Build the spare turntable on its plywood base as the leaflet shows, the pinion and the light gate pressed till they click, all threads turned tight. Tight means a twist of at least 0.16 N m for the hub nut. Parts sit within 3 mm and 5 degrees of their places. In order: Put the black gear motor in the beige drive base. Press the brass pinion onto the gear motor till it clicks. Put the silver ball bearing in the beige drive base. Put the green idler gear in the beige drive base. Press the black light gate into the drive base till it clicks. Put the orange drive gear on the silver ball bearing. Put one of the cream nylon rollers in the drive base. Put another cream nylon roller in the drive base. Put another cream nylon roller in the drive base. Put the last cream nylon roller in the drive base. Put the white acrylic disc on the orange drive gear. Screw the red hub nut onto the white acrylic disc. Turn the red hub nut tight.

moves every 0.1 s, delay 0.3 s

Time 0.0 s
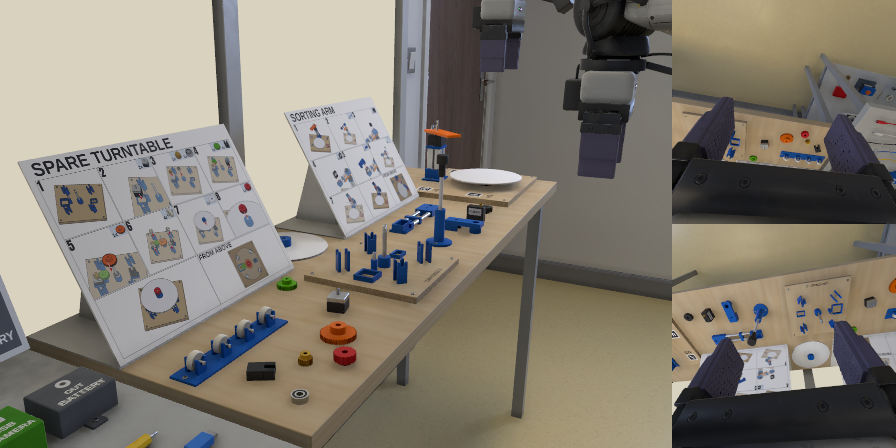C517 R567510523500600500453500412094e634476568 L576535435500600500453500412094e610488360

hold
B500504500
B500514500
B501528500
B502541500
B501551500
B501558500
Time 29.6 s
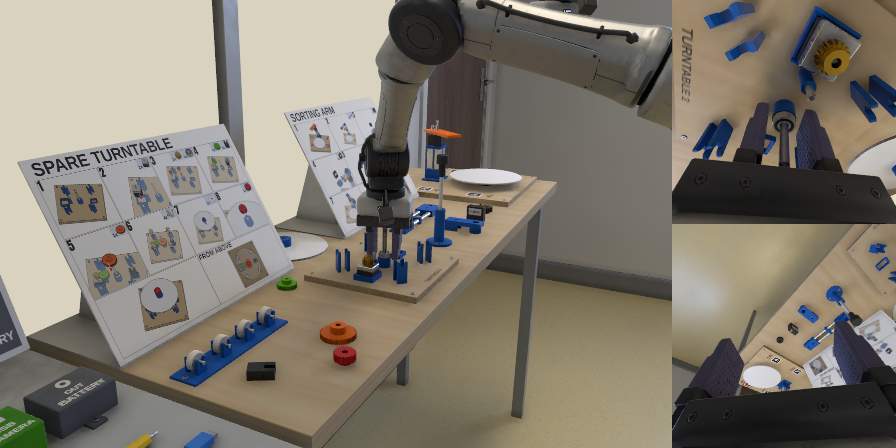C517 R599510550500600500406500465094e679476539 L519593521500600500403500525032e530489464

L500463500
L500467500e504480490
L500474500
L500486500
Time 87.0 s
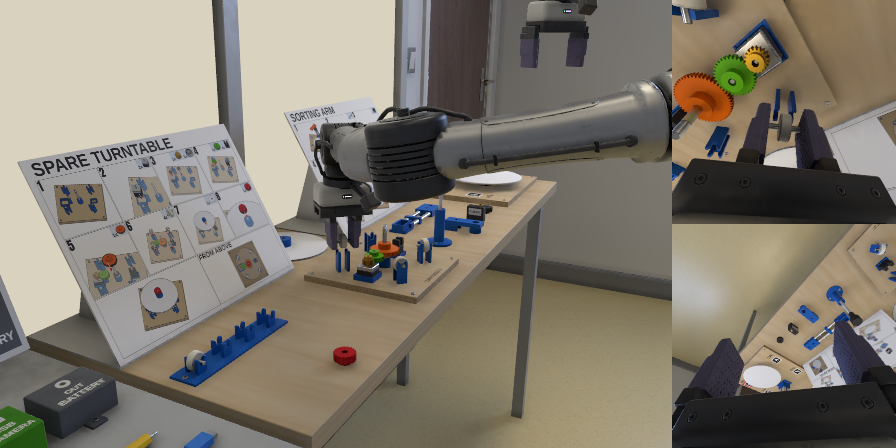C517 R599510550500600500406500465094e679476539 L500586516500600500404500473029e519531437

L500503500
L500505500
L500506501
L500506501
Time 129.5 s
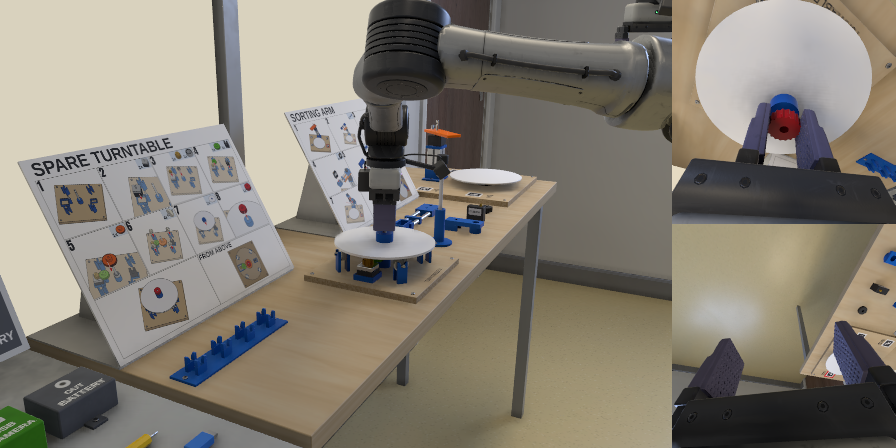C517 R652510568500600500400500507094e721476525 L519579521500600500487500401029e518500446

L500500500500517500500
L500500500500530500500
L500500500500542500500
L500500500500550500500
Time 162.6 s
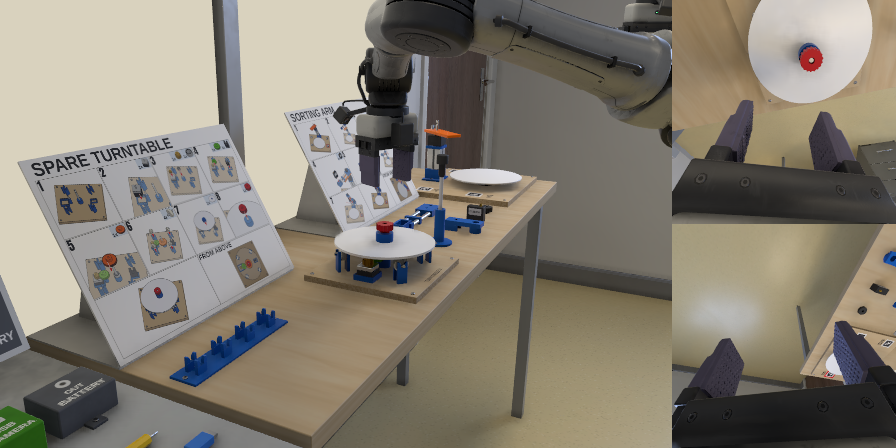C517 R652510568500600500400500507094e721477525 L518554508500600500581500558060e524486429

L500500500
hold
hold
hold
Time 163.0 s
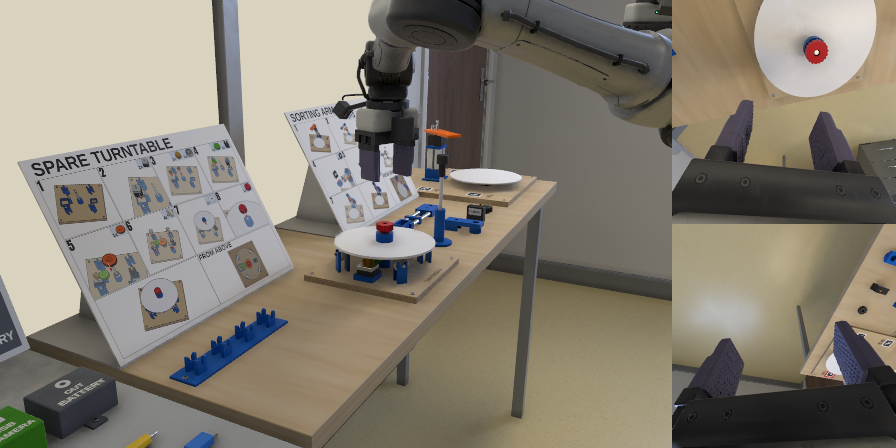C517 R652510568500600500400500507094e721477525 L518553506500600500581500558060e524485427

hold
hold
hold
hold
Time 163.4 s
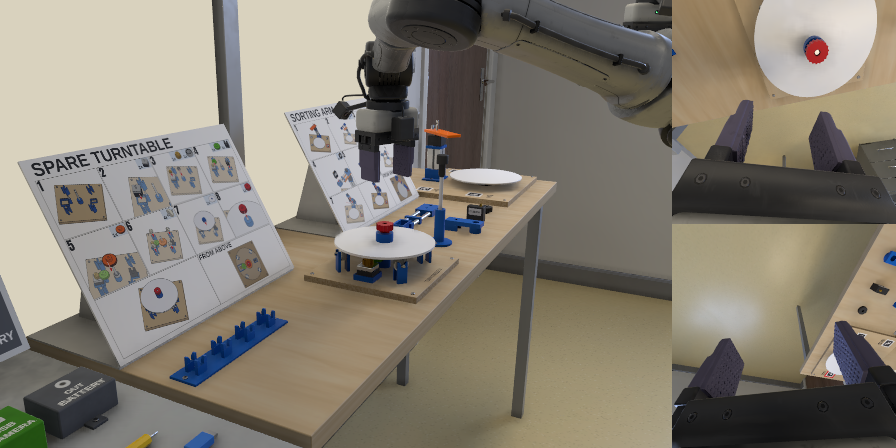C517 R652510568500600500400500507094e721477525 L518553506500600500581500558060e524485427

hold
hold
hold
hold
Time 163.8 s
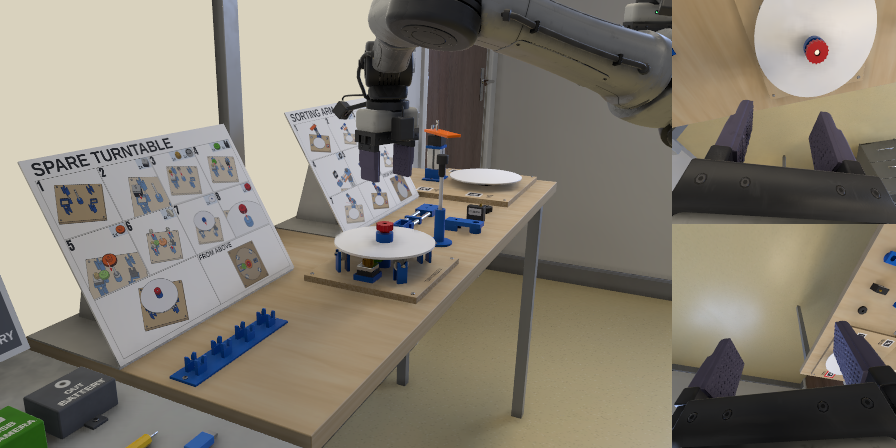C517 R652510568500600500400500507094e721477525 L518553506500600500581500558060e524485427

done
